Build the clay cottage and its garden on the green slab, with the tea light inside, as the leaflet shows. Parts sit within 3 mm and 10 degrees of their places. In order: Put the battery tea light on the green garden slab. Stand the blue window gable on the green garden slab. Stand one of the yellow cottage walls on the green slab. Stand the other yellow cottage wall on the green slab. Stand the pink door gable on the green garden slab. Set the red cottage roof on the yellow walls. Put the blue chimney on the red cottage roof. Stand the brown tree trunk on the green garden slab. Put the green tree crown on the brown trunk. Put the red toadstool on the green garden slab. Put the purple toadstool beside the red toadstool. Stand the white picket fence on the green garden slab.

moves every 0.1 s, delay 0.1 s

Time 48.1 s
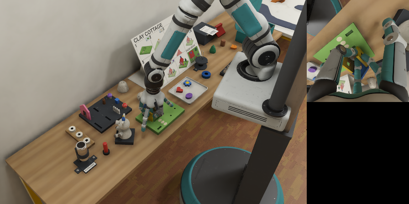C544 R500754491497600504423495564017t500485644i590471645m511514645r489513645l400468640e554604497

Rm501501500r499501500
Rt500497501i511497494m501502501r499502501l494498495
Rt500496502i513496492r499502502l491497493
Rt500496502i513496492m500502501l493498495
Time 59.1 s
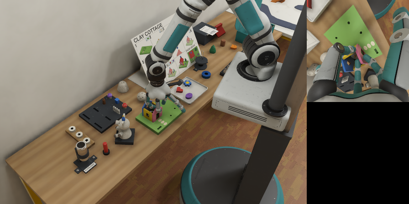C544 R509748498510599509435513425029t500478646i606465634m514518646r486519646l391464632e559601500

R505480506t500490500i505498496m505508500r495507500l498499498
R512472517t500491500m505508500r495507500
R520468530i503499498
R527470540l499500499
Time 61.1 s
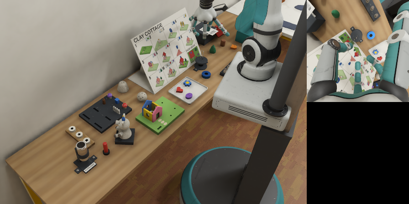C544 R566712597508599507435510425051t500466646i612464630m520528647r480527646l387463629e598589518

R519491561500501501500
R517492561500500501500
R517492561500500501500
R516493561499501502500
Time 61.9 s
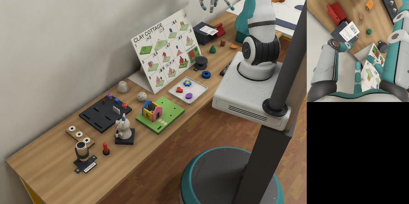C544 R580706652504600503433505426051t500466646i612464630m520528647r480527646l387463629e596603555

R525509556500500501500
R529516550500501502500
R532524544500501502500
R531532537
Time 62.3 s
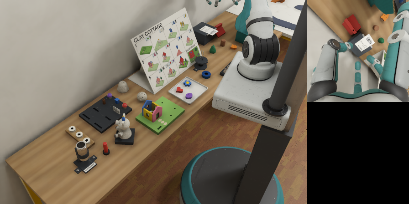C544 R591713676501600500432501427051t500466646i612464630m520528647r480527646l387463629e599622575

R527537529500500501500
R520539520
R515540514
R509538508
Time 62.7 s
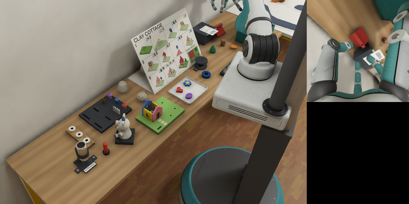C544 R602730688500600499432499427051t500466646i612464630m520528647r480527646l387463629e604644588

R505535504
R502526501
R501517499
R500507499
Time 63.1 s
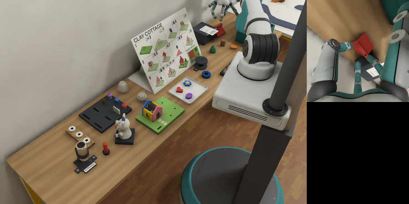C544 R604744690500600499432499427051t500466646i612464630m520528647r480527646l387463629e605656591

hold
hold
hold
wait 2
R500499497
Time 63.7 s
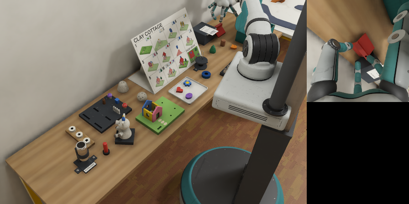C544 R604745690500600500432500427051t500466646i612464630m520528647r480527646l387463629e605657592

hold
R499498498
hold
hold
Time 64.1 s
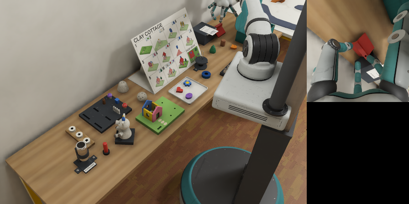C544 R603745690500600500432500427051t500466646i612464630m520528647r480527646l387463629e605656591

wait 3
R501506497
R502513497500501500500
R502518497
R501520497t500501500m499498500r501499500
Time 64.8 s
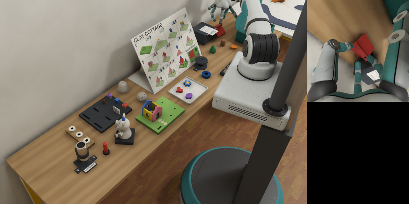C544 R604749689500600500432500427051t500466646i612464630m520528647r480527646l387463629e605657592

R500518497t500505500m497496500r503496500
R500514498t500508500m495493500r505493500
R501507498t500508500m497496500
R501501499t500503499i500500499m498497499r502497499l501500501
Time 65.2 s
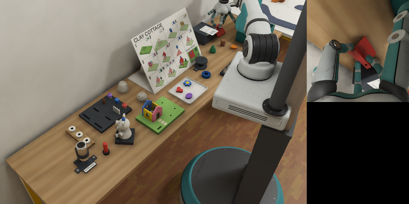C544 R604757689500600499431500427043t500471647i612464630m518524647r482524647l387463629e605661592

Rt500507497i498501502m495494497r504495497l505501504
Rt500507497i495502505m495493497r504494497l506502505
Rt500504499i494502505m497496499r502497499l506502505
Rt500503499r503497499l506502505
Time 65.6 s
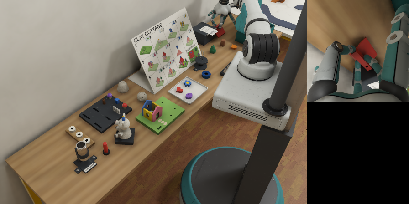C544 R604758689500600500431500427032t500477645i609465633m514519645r485520645l391464632e605662592

Rt500503499i495502504m497498499r504497499l506502505
Rt500504498i495502504m496497498r504497498l506502504
Rt500505498i495502504r505497498l506502504
Ri497501502m495496498l506502504
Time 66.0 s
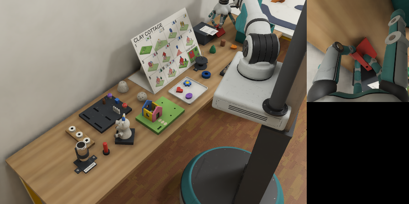C544 R604758689500600500431500427030t500477645i603467638m514518646r485518645l397467637e605662592

Rt500505498r505497498l507502504
Rt500505498r505496498l507502504
Rl507502504
Rt500506497m495496497l506502503
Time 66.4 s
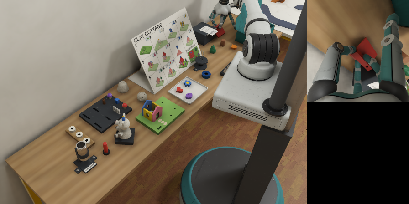C544 R604758689500600500431500427029t500478645i597469642m514518646r486519645l405469642e605662592

Rm494496497r505496497
R500497498
R500488498r506495497
R500476499t500506497m494496497
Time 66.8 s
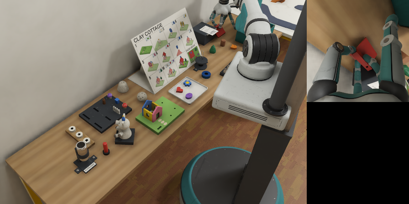C544 R604757689500600500431500427029t500478645i596469642m514518646r486518645l411471645e605661592

R499459499501502500500
R497447497500503500500t500506497m493495496
R494439496500506500500r507495496
R491438494500511500500
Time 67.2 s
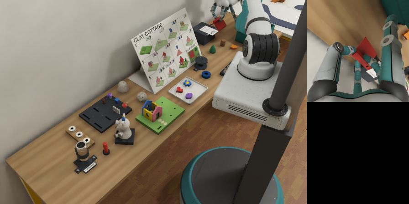C544 R603741689500600500430500429028t500479644i596469642m514518646r486518646l411471645e605651590

R485442493499516500500m493496497
R480450489499520501500
R476461478500521501500
R475469465500520500500m492496496
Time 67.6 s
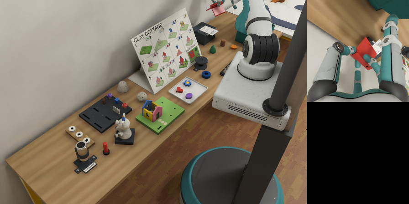C544 R597717686500600500415500447028t500479644i596469642m514518646r486518645l411471645e602638585

R476478455500515500500
R478485450500510500500
R479489445499507500500
R480491441499506500500
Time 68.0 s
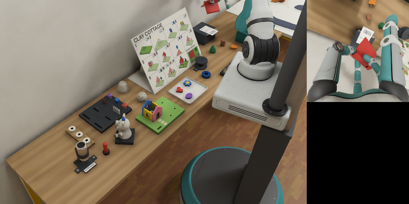C544 R586707668500600501405501469028t500479644i596469642m513518645r486518646l411471645e598616569

R480493438499504500500
R481494437499503501500
R482496437
R482497437499501500500t500505498r508495496
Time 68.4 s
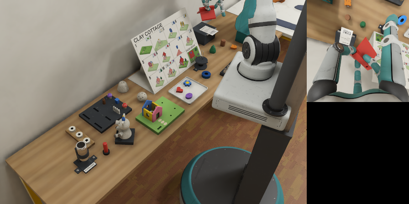C544 R577704641500600501403500476028t500479644i596469642m513518645r486518646l411471645e597600549

R481498437499502500500
R480498437499502500500
R479499438499502500500m492496497r509495496
R477501439499503501500
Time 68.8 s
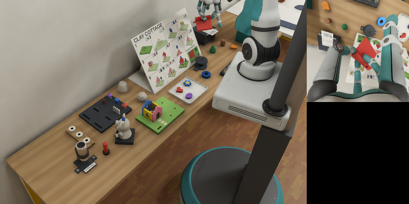C544 R569703613501600501402501479028t500479645i596469642m513518645r486518646l411471645e598591528

R476502440499504501500
R474503441499505500500m491496496
R472505441499506500500
R470507443499507501500
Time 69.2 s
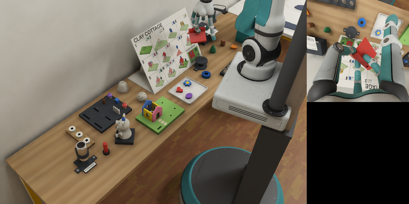C544 R559705586501600501401501485028t500479645i596469642m513518646r486518646l411471645e602588511

R468509445499509501500t500504498
R466511447499510500500
R464513449499511501500r509495495
R462515450498513501500
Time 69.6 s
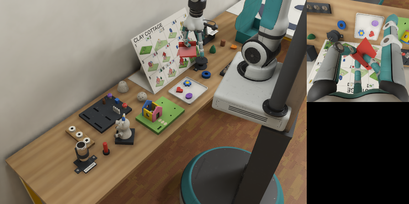C544 R546709560501600502400501499028t500479644i596469642m513519646r486519646l411471645e607587504

R462516449498514501500
R463517449499515501500
R464518449499516501500t500504499m490496496r510495496
R464518449499516501500
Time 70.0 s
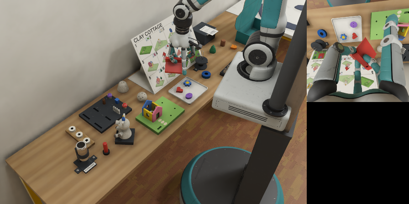C544 R530716537501600501402501520028t500479645i596469642m513518646r486518645l411471645e601587507

R465519449499517501500m490496495
R467521448499519501500r510495495
R469521451499519501500
R471520454499517501500
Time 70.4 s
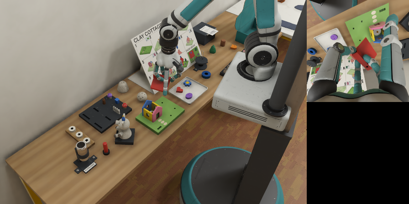C544 R515725514501600502411500545028t500479645i597469642m513518646r486518646l411471645e585590507

R477519463499514501500
R483517473499510500500
R490515485499506501500
R496514495
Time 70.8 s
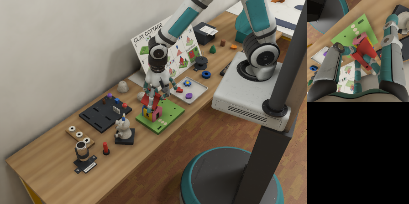C544 R505734497501600502423500564028t500479645i597469642m513518645r486518645l411471645e571594502

R500509500
hold
hold
Rr511495495
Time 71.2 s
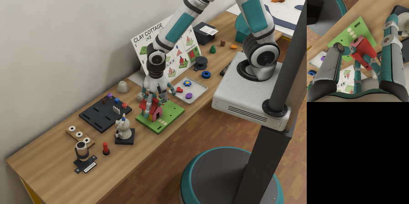C544 R504738496501600501424500565028t500479645i597469642m513518645r486518645l411471645e567596501

hold
R501499501m490496496
R501499502
hold
hold
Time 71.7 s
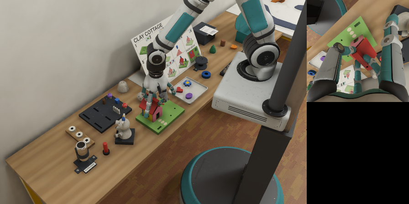C544 R504738496501600501424500565028t500479645i597469642m513518646r486518645l411471645e567596502

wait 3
R504500499500500501500
R506500497501500502500
R504500498
R502501499t499504498
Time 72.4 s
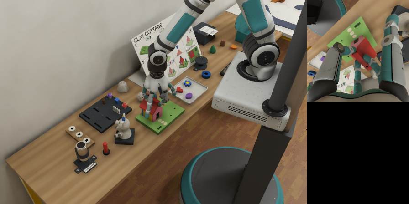C544 R505739496499600501424498565028t500479645i597469642m513518646r486518645l411471645e568596501

R501502500t499504498
Rt499504498
R502502501t499504498
R501503501
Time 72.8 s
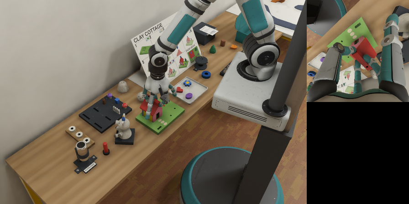C544 R505740495499600502424498565028t500479645i597469642m513518646r486518645l411471645e568596501

R501503500
R501503500r512495494
R502503501t499503498
R501502501t499503498
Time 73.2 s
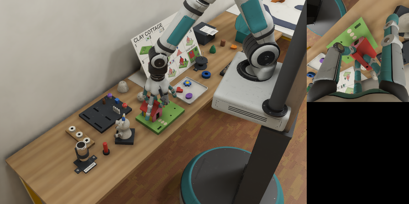C544 R505742495499600502424498565028t500479645i597469642m513518646r486518645l411471645e566597501

R501501500
Rr511495495
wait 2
Rt500502499i501499499m495498498r506498498
Rt500499500i501500500m500499500r501500500
Rm500501500r500501500
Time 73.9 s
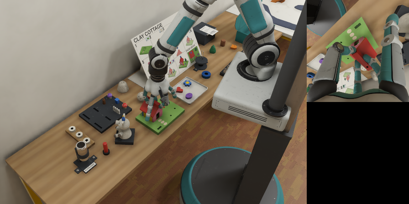C544 R505742495499600502424498565028t500478645i597469642m514518646r486518645l411471645e565597501

Rt500499500i501500499m500501500r500501500
Rt500499500m500502500
Rt500498500m501502500r500502500l498500499
R501499501t500495500m503506500r498505500l497499499
Rt500492501i508497494m505508500r495508500l488496494
